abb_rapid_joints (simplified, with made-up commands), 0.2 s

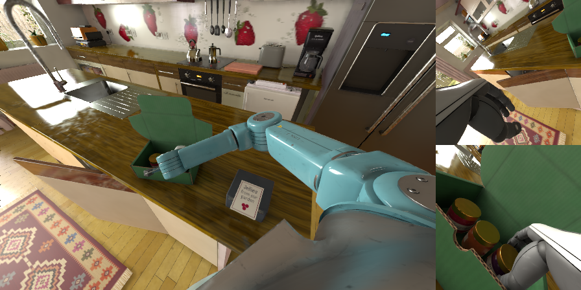R joints 75 23 -98 99 26 -96 111, 518 -131 39, 18 -10 -98, 85 -49 21, 52, tips 16 13 125, 21 80 126, 4 79 125. L joints 19 80 21 120 82 -95 26, 372 429 305, 0 0 -100, -100 0 0, 22, tips 15 -28 124, 21 -66 125, 4 -65 125. Torso joints 474. Base. Head -32 43. Camera 96 -44 522, 63 -39 -68, -52 -85 0
T_ROB_R: MoveAbsJ [75.0,23.1,-97.9,98.8,26.3,-96.1,111.1], v10, fine, tool0;
T_ROB_R: g_MoveTo 52.1;
T_ROB_R: Set_thumb [15.9,12.6,124.5];
T_ROB_R: Set_index [21.5,80.0,125.6];
T_ROB_R: Set_middle [4.2,79.3,125.4];
T_ROB_L: MoveAbsJ [18.9,79.6,20.6,119.7,81.7,-95.2,25.7], v10, fine, tool0;
T_ROB_L: g_MoveTo 21.7;
T_ROB_L: Set_thumb [15.4,-28.5,124.1];
T_ROB_L: Set_index [21.1,-65.5,125.1];
T_ROB_L: Set_middle [4.3,-64.9,125.4];
Set_torso [473.9];
Set_base [0.0,0.0,0.0];
Set_head [-31.6,42.6];

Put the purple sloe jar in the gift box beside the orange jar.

T_ROB_R: MoveAbsJ [75.1,23.2,-97.8,98.9,26.4,-96.2,111.1], v10, fine, tool0;
T_ROB_R: g_MoveTo 55.0;
T_ROB_R: Set_thumb [15.9,10.6,124.5];
T_ROB_R: Set_index [21.5,82.0,125.6];
T_ROB_R: Set_middle [4.2,81.3,125.3];
T_ROB_L: g_MoveTo 22.2;
T_ROB_L: Set_thumb [15.5,-28.2,124.2];
T_ROB_L: Set_index [21.0,-65.7,125.2];
T_ROB_L: Set_middle [4.3,-65.1,125.5];
Set_base [0.0,-0.1,0.0];
